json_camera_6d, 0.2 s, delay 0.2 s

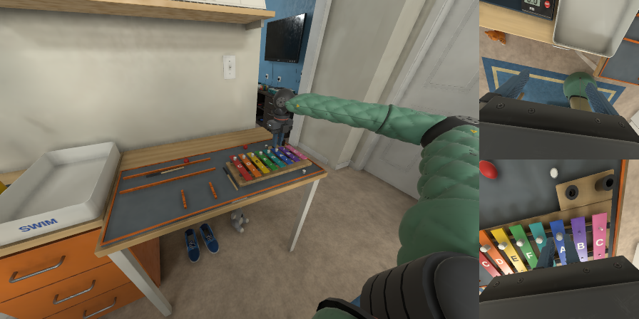R 184 -76 782, -1 83 56, 91 -22 34, 20. L -657 12 254, 0 83 56, 92 -22 33, 110. Base. Head -24 34. Camera 1225, 0 -83 -56
{"right": {"position": [0.184, -0.076, 0.782], "rotation": [-0.405, -0.517, 0.754, 0.914, -0.224, 0.337], "gripper": 0.020}, "left": {"position": [-0.657, 0.012, 0.254], "rotation": [-0.403, -0.513, 0.758, 0.915, -0.224, 0.335], "gripper": 0.110}, "base": [0.000, 0.000, 0.000], "head": [-0.414, 0.590]}

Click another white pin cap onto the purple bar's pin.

{"right": {"position": [0.164, -0.123, 0.835], "rotation": [-0.405, -0.516, 0.755, 0.914, -0.225, 0.337], "gripper": 0.026}, "left": {"position": [-0.658, 0.012, 0.255], "rotation": [-0.403, -0.513, 0.758, 0.915, -0.224, 0.335], "gripper": 0.110}, "base": [0.000, 0.000, 0.000], "head": [-0.414, 0.590]}
